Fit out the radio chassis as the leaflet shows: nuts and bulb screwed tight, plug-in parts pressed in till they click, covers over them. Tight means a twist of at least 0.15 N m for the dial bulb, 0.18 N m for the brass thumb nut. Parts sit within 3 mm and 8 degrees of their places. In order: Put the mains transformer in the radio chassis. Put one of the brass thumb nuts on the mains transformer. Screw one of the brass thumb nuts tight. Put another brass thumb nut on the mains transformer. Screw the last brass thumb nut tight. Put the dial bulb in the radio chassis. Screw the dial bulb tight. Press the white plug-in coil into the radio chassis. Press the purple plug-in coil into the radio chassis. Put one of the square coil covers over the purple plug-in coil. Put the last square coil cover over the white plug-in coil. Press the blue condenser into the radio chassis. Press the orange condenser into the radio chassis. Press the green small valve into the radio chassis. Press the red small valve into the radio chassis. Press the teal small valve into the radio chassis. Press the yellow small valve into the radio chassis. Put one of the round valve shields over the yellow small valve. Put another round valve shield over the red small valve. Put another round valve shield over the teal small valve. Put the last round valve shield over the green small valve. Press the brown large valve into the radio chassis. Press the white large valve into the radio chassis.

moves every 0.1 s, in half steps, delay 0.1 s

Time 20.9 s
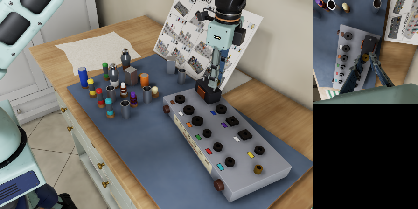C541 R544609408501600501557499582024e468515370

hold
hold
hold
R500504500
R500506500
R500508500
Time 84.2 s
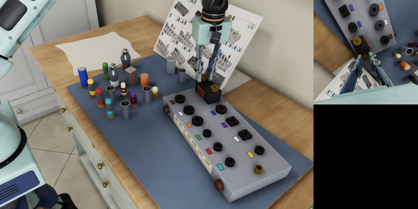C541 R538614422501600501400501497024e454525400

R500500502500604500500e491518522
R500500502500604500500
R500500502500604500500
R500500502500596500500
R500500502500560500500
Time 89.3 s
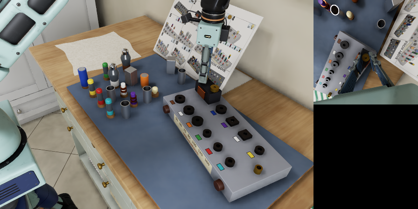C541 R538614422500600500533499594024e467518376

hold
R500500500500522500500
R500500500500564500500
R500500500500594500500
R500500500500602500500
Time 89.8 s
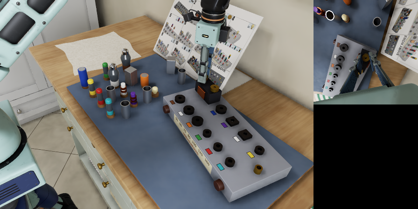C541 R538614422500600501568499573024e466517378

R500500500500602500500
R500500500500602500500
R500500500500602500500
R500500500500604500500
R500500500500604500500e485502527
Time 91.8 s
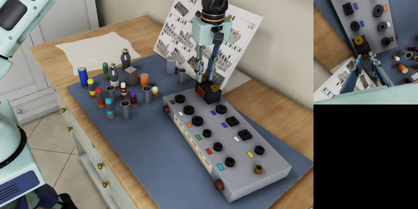C541 R538614422501600501400501497024e454525400

R500500502500602500500
R500500502500602500500
R500500502500604500500e493520520
R500500502500604500500
R500498502500580500500
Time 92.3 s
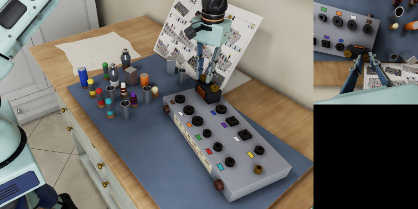C541 R538614422501600500441500581024e452529405

R500498502502540500500
hold
hold
R502498500500498500514
hold
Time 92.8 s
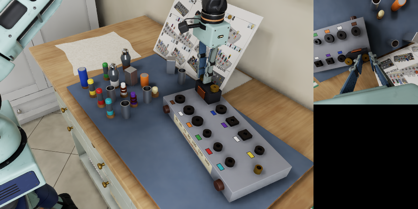C541 R538614422501600500457500590024e452530406

R500498500
hold
R500502500502492500500
R502502500500454500500
R500500498500416500500
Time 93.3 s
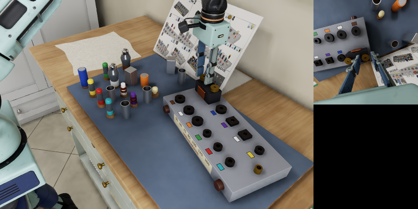C541 R538614422501600501443500582038e452529405

R500500500500398500500e507486486
R500498500500392500500
R500500500500392500500
R500500498500392500500
R500500500500392500500
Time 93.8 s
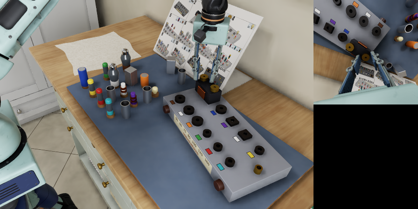C541 R538614422501600501400501497038e454525400

R500500500500392500500
R500500500500392500500e507490484
R500500500500396500500
R500500502500392500500
R500498500500394500500
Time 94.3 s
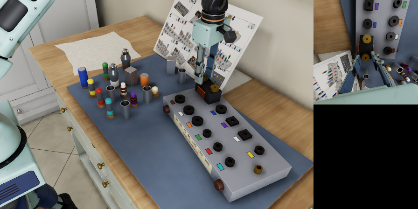C541 R538614422501600501441501419038e457521395

R500500500500392500500
R500500500500392500500
R500500500500392500500
R500500500500392500500
R500500500500390500500
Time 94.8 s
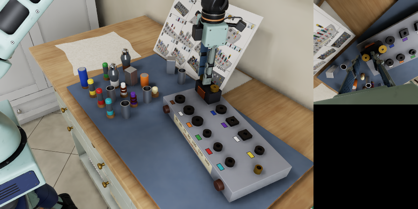C541 R538614422501600501548500412038e460519388

R500500500500392500500e509496484
R500500500500394500500
R500500500500394500500
R500500500500396500500
R500500500500394500500
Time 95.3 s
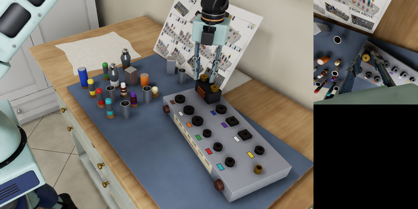C541 R538614422501600501600499495038e463518383

R500500500500392500500
R500500498500394500500
R500500500500392500500
R500500500500396500500
R500500500500416500500
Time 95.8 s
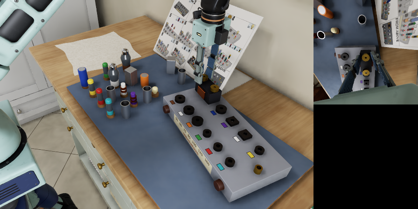C541 R538614422501600501558499582038e467517377

R500500500500440500500
R500500500500468500500
R500500500
hold
R500500502500502500462
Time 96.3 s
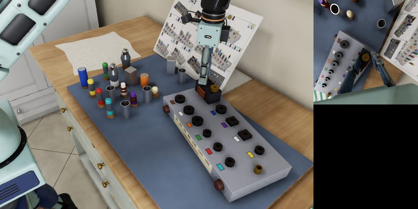C541 R538614422501600501532499595038e468518375

R500500500
hold
hold
R500500500
hold
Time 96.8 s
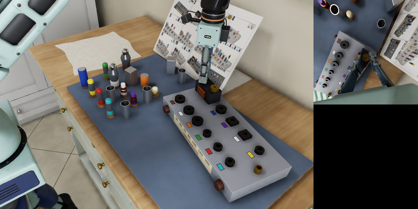C541 R538614422501600500533499595024e468518375

R500500500500506500500
R500500500500544500500e491498514
R500500500500584500500
R500500500500600500500
R500500500500602500500
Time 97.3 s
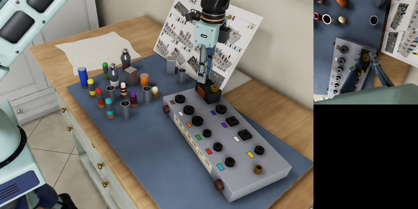C541 R538614422500600501569499573024e466517379

R500500500500602500500
R500500500500602500500
R500500500500602500500
R500500500500602500500
R500500500500604500500
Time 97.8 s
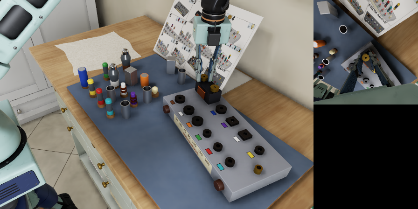C541 R538614422500600501599500484024e463518384

R500500500500604500500e485506527
R500500500500606500500
R500500500500604500500
R500500500500604500500
R500500500500604500500
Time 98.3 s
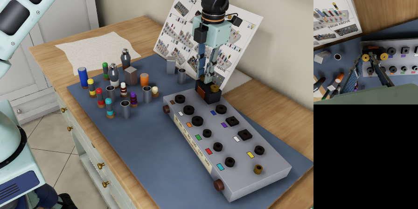C541 R538614422501600501541501409024e459519390

R500500500500602500500
R500500500500604500500
R500500500500604500500
R500500500500602500500
R500500500500604500500
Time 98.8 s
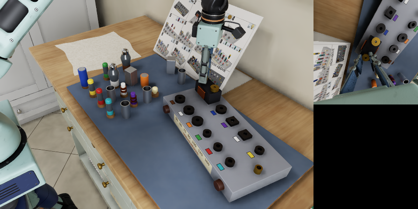C541 R538614422501600501447501415024e457522395

R500500500500604500500e489514523
R500500500500604500500
R500500500500602500500
R500500500500602500500
R500500500500604500500
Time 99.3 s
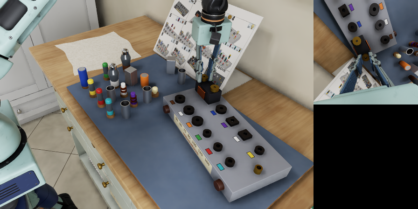C541 R538614422501600501400501497024e454525401

R500500500500604500500
R500498500500604500500e491520522
R500498500500604500500
R500498500500598500500
R500498500500564500500
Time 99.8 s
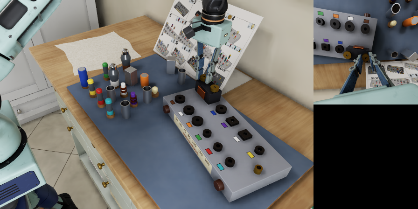C541 R538614422501600501440500580026e452529405

R500498500500526500500
hold
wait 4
R498496500
hold
hold
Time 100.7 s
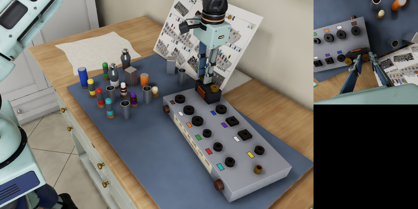C541 R538614422501600501456499590026e452530406

R498496500500500500512
hold
hold
hold
R502502500500478500500
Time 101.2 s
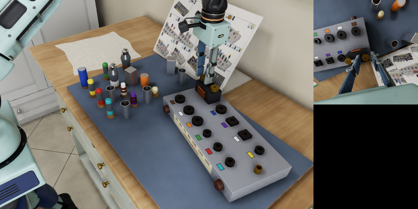C541 R538614422501600501454499589038e452530406

R500502500500438500500
R500500500500412500500
R500500500500404500500
R500500500500400500500e505488488
R500500500500404500500
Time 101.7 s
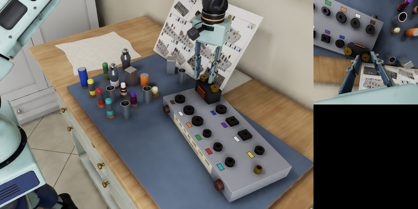C541 R538614422500600501403500524038e454527402

R500500500500402500500
R500498500500402498500
R500500500500402500500
R500500500500402500500
R500500498500404500500
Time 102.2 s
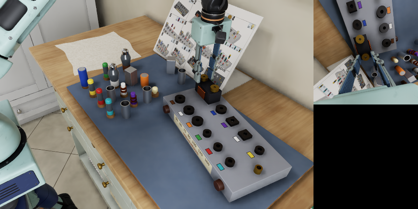C541 R538614422501600501423501436038e456523397

R500500500500402500500
R500500500500402500500
R500500500500402500500e507494486
R500498500500404500500
R500500500500404500500
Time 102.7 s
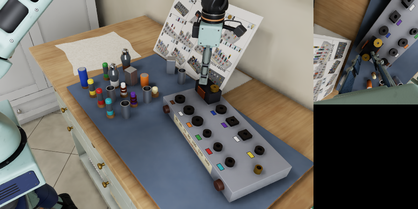C541 R538614422501600501495501400038e458520392

R500500500500402500500
R500500500500402500500
R500500500500402500500
R500500500500404500500
R500500500500412500500
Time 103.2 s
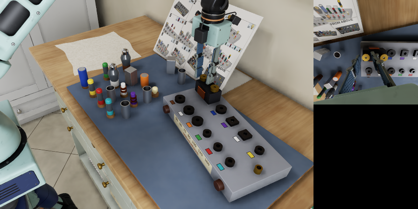C541 R538614422501600501577500437038e461518387

R500500500500432500500
R500500500500458500500
R500500500500482500500
R500500500500496500500
hold
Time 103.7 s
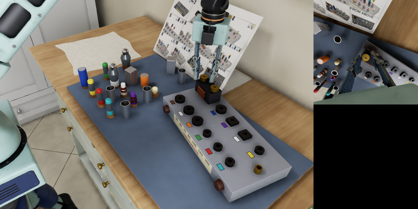C541 R538614422501600501595499468038e462518384

R500500500500500500462
hold
hold
hold
hold
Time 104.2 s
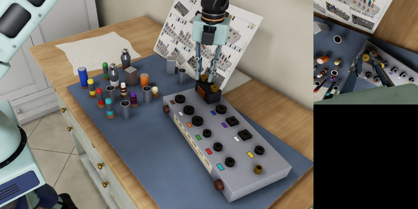C541 R538614422501600501595499468026e462518384

hold
R500500500500522500500
R500500500500558500500
R500500500500586500500
R500500500500594500500e487506525
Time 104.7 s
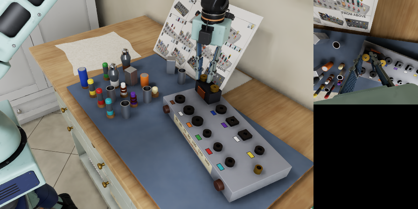C541 R538614422501600501576500435025e461518386

R500500500500592500500
R500500500500592500500
R500500500500594500500
R500500500500594500500
R500500500500592500500
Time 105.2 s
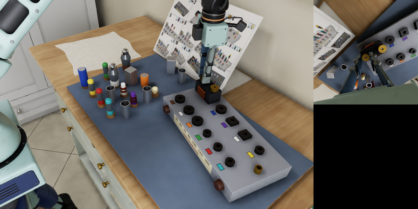C541 R538614422501600501500501400025e458520392

R500500500500592500500
R500500500500594500500
R500500500500596500500
R500500502500574500500
R500500500500536500500
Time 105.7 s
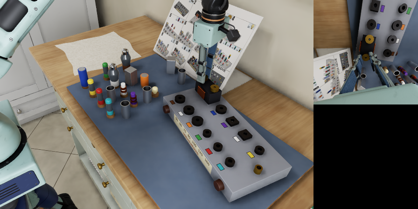C541 R538614422501600501426501433025e456522396

hold
R500500500
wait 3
R500502500
hold
hold
R500502500500502500513
hold
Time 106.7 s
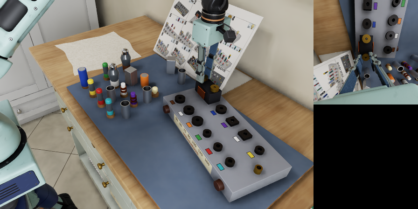C541 R538614422501600501425501434027e456522396

hold
hold
R500500500
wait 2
R498476500500498500503
R494456502500492500500e488486497
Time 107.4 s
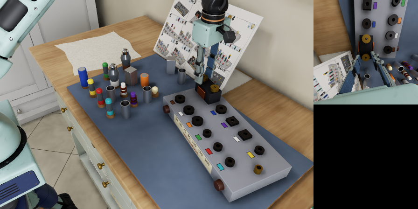C541 R538611422501600501425501433041e456521396

R482466503500482500500
R472490507500472500500
R466502508500464500500
R464504506500464500500
R464506506498464500500
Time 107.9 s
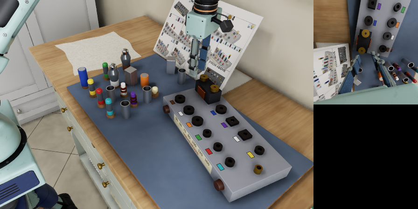C541 R530608424501600501445502417041e450515395

R466506506498464500500
R464506508500462502500
R464504506500462500500
R464506506500462500500
R464506508500464500500
